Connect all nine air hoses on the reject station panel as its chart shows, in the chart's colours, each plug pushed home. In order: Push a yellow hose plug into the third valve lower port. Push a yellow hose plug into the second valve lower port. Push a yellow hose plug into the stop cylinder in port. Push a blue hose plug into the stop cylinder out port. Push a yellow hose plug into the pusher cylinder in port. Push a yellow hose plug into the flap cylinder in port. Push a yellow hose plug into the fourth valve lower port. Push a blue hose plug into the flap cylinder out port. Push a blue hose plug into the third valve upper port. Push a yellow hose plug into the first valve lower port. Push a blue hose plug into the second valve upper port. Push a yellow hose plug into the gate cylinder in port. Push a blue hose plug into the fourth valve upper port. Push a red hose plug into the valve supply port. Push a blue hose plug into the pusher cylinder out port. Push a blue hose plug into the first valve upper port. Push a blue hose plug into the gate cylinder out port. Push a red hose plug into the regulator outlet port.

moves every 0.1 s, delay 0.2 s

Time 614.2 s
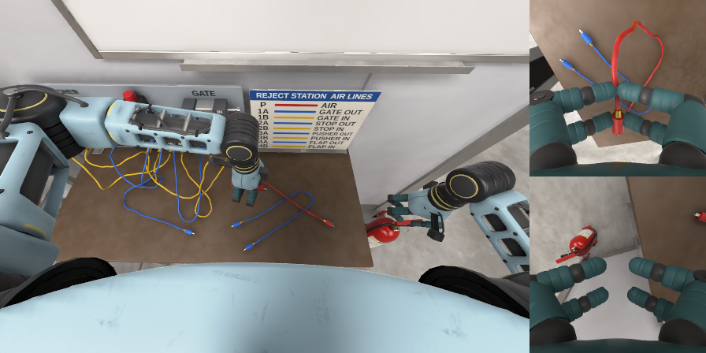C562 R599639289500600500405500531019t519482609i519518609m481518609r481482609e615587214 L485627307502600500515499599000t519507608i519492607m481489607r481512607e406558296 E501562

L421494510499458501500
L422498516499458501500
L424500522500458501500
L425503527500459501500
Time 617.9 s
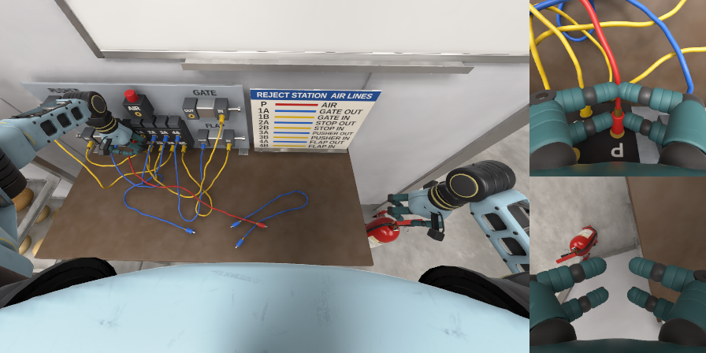C562 R599638290500600500405500531019t519482609i519518609m481518609r481482609e615587216 L383650355500600501400500502000t519506607i519494607m481489607r481512607e393566286 E501562

hold
hold
hold
hold
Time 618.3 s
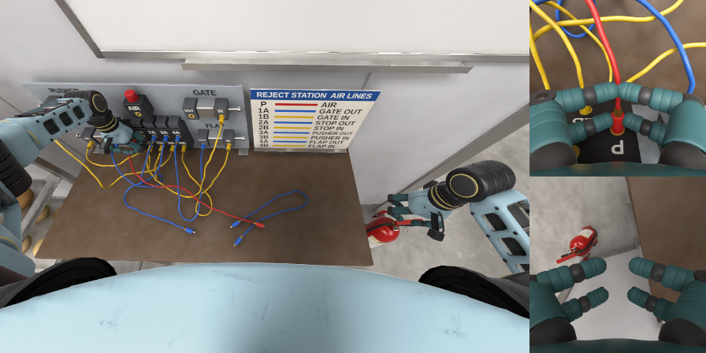C561 R599638290500600501405500531019t519482609i519518609m481518609r481482609e615587217 L383650356500600501400500502000t519506607i519494607m481489607r481512607e394566287 E501562

L501501504
L501500501
L501500499
L500500497
hold
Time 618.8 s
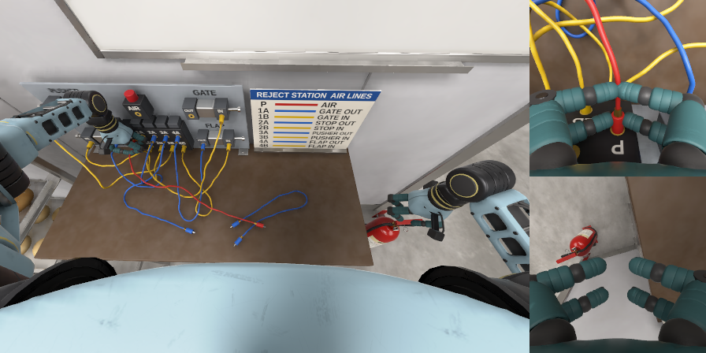C562 R599638290500600500405500531019t519482609i519518609m481518609r481482609e615587216 L383650354500600501400500502000t519506607i519494607m481489607r481512607e393565284 E501562

L501500498i500515487
Lt500495495i500509492m500512491r500488491
Lt500505500i500498499m500502498r500498498
Lt500511501i500490502m500494501r500505501
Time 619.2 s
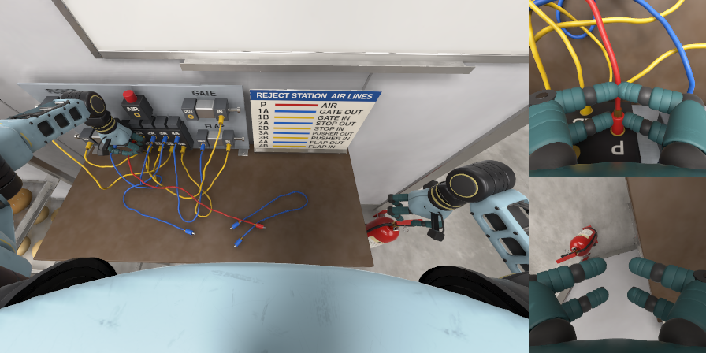C562 R599638290500600500405500531019t519482609i519518609m481518609r481482609e615587215 L383650353500600501400500502000t519506607i519494607m481489607r481512607e392565283 E501562

Lt500512502i500488503m500493502r500506502
Lt500511502i500489503m500493502r500506502
Lt500504501i500495501
Lm500499500r500501500
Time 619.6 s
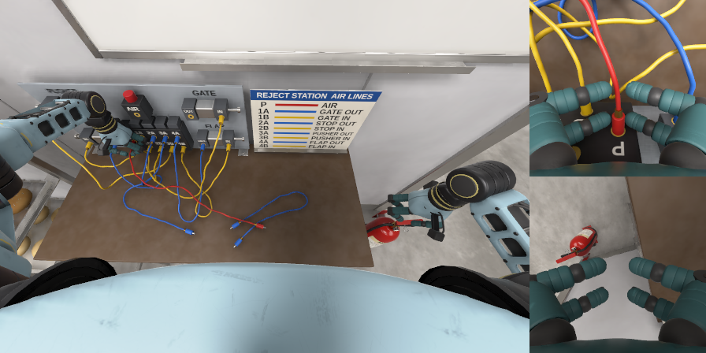C562 R599638290500600500405500531019t519482609i519518609m481518609r481482609e615587214 L383650353500600500400500502020t519519609i519483609m481482609r481518609e392565283 E501562

Lt500499500
Lm500501500
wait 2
L500490497
L500478495
L500461491
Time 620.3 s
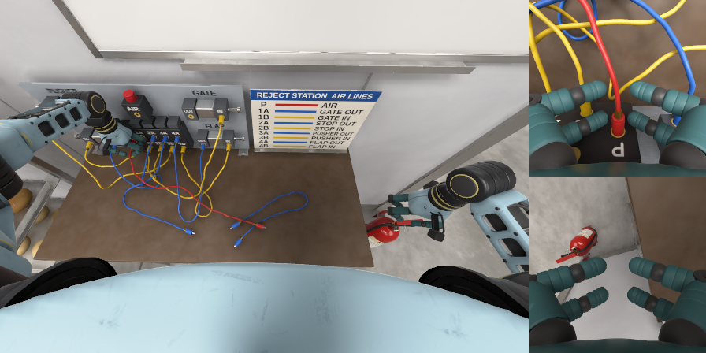C562 R599638289500600500405500531019t519482609i519518609m481518609r481482609e615587214 L383649353500600500400500502020t519518609i519482609m481482609r481518609e392565282 E501562

L503451485500501500500
L511453471500503500500
L520465456500506500500
L528487443499511500500
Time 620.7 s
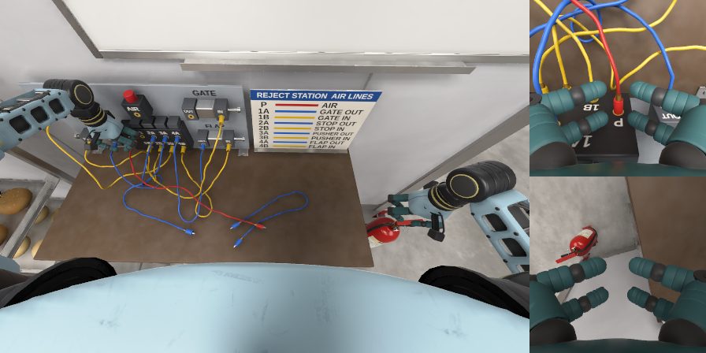C562 R599638289500600500405500531019t519482609i519518609m481518609r481482609e615587214 L385634347499600501400499504020t519518609i519482609m481482609r481518609e384558274 E501562

L534505437499517499500
L542514438498522499500
L550514442499526499500
L560506452499530499500
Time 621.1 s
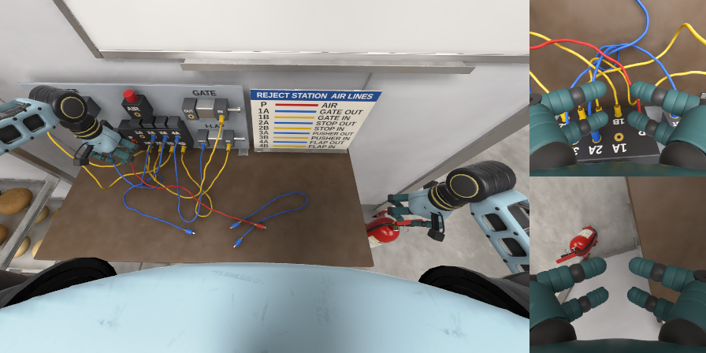C562 R599638290500600500405500531019t519482609i519518609m481518609r481482609e615587215 L395634329499600502402499520020t519518609i519482609m481482609r481518609e377555258 E501562

L568497462499532499500
L573490471498534499500e502499513
L575487476498536499500
L576489479499537499500
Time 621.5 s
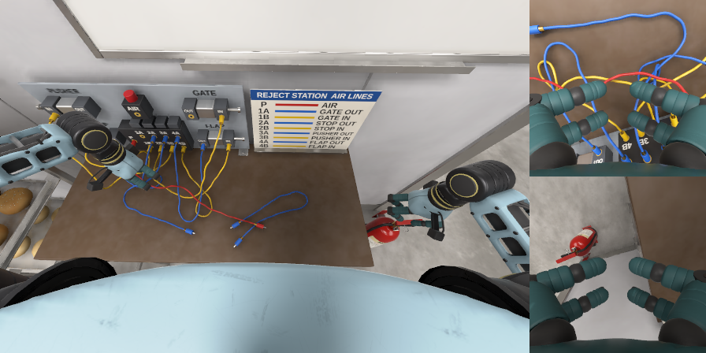C562 R599638290500600500405500531019t519482609i519518609m481518609r481482609e615587215 L420634314499600501419499558020t519518609i519482609m481482609r481518609e376555255 E501562

L577493479499538499500
L577500479499537499500
L576507479499537499500e531512556
L574516479499536499500e538513558
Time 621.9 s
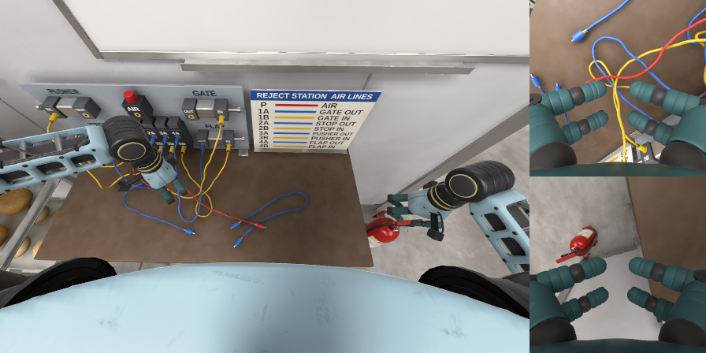C562 R599639290500600500405500531019t519482609i519518609m481518609r481482609e615587215 L443632308499600501447499585020t519518609i519482609m481482609r481518609e381557268 E501562

L573523479500536499500
L572528479500534499500
L571530479500532499500
L568533479500530499500
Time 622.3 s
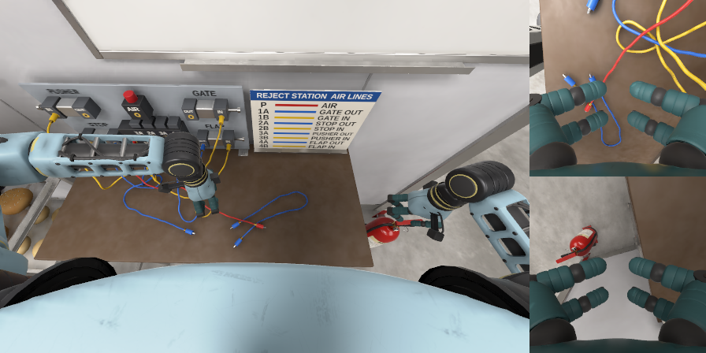C562 R599639290500600500405500531019t519482609i519518609m481518609r481482609e615587215 L471640300499600500491500600020t519518609i519482609m481482609r481518609e396563288 E501562

L565537478500527499500
L556540479500522499500
L546540480500517499500
L533534484501511498500
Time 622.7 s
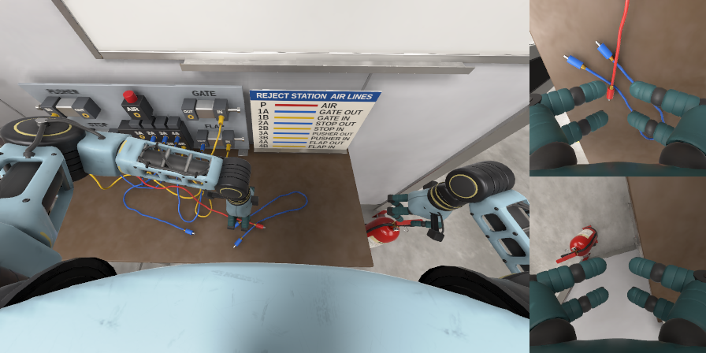C562 R599639290500600500405500531019t519482609i519518609m481518609r481482609e615587215 L490651294499600499519501598020t519518609i519482609m481482609r481518609e418573299 E501562

L522527488501507499500
L511516492
hold
L500502498
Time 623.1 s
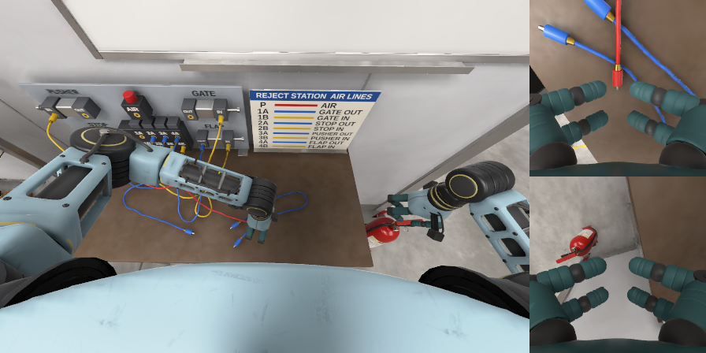C562 R599639290500600500405500531019t519482609i519518609m481518609r481482609e615587215 L500662290499600500530500595020t519518609i519482609m481482609r481518609e429580300 E501562

hold
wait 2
L493503502501500503500
L486508504503500508500
L481516506504500511500
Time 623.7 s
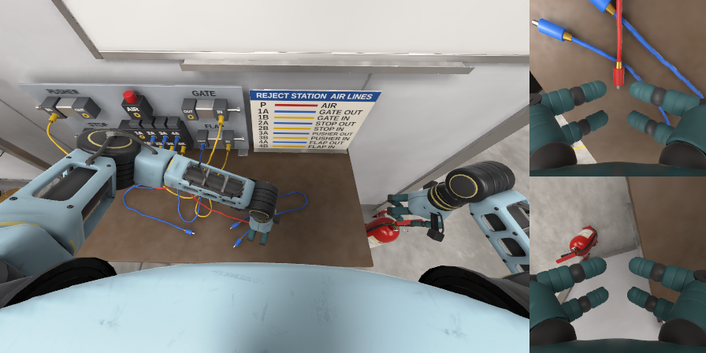C562 R599639290500600500405500531019t519482609i519518609m481518609r481482609e615587215 L500662290499600500530500595020t519518609i519482609m481482609r481518609e429580300 E501562

L481521506504500512500
L486522504503500509500
L493520501
L496515497
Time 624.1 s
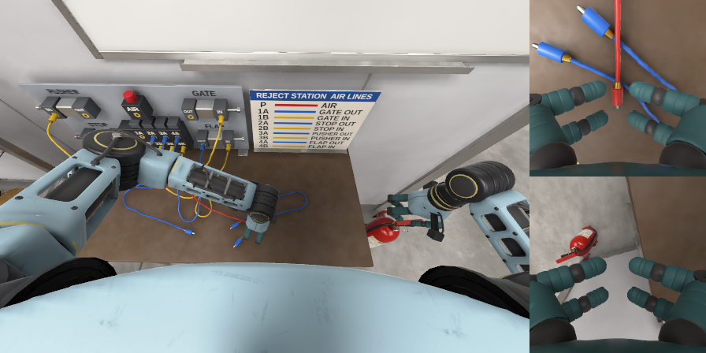C562 R599639290500600500405500531019t519482609i519518609m481518609r481482609e615587215 L494668292487599504530500595020t519518609i519482609m481482609r481518609e432582299 E501562

L498509494
L498505495
hold
L498504497r500499502
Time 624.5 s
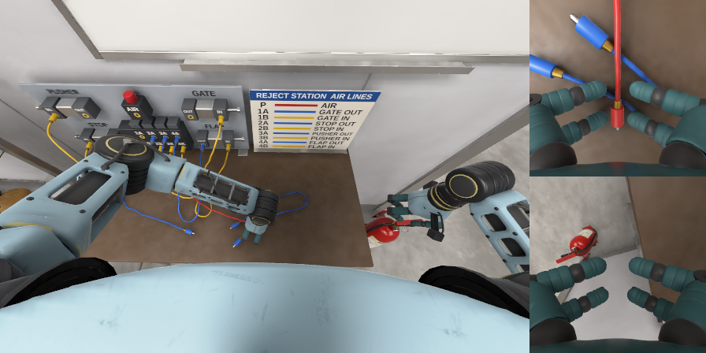C562 R599639290500600500405500531019t519482609i519518609m481518609r481482609e615587215 L493672292485599505530500595020t519518609i519482609m481482609r481519608e433584298 E501562

Lt500495500i500505500m500505500r500501502
hold
Lt500495500i500505500
Lt500495500i500505500m500504501r500502502
